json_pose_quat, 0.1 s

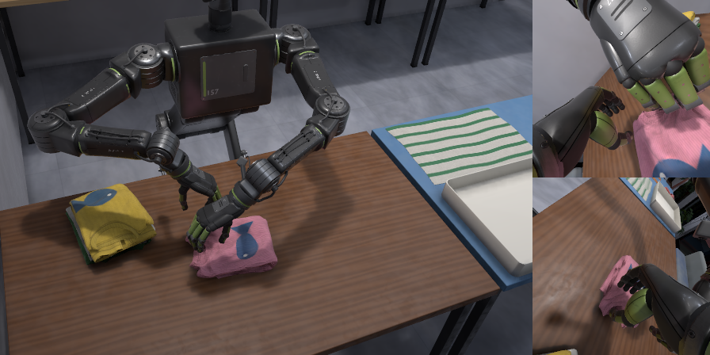R 389 -180 111, 4 -16 -99, 11 98 -15, 45, tips 15 17 125, 21 77 125, 4 77 125, -13 78 121, -27 79 110. L 510 -181 109, 10 -13 -99, 8 99 -12, 45, tips 15 -17 124, 21 -77 125, 4 -77 125, -12 -77 122, -27 -79 110. Base. Camera 1363 -425 1138, -67 30 -68, 36 93 6
{"right": {"position": [0.389, -0.180, 0.111], "rotation": [0.024, 0.056, 0.995, -0.078], "gripper": 0.045, "thumb": [0.015, 0.017, 0.125], "index": [0.021, 0.077, 0.125], "middle": [0.004, 0.077, 0.125], "ring": [-0.013, 0.078, 0.121], "little": [-0.027, 0.079, 0.110]}, "left": {"position": [0.510, -0.181, 0.109], "rotation": [0.050, 0.038, 0.996, -0.061], "gripper": 0.045, "thumb": [0.015, -0.017, 0.124], "index": [0.021, -0.077, 0.125], "middle": [0.004, -0.077, 0.125], "ring": [-0.012, -0.077, 0.122], "little": [-0.027, -0.079, 0.110]}, "base": [0.000, 0.000, 0.000]}

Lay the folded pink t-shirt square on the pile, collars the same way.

{"right": {"position": [0.391, -0.175, 0.110], "rotation": [0.019, 0.060, 0.995, -0.080], "ring": [-0.013, 0.077, 0.121]}, "left": {"position": [0.511, -0.177, 0.108], "rotation": [0.049, 0.047, 0.996, -0.061], "gripper": 0.046, "little": [-0.027, -0.080, 0.110]}}
